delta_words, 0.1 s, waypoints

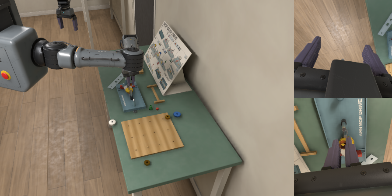R -100 934 1231, 1 100 0, -95 0 -30, 15. L -505 695 1510, 0 100 0, 95 0 -31, 94. Base. Camera 1067, 0 65 76, 100 0 0

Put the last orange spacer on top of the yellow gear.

R left 15 down 24 away 35 ccw 2 close 14 L down 1 tipaway 0 B500500500
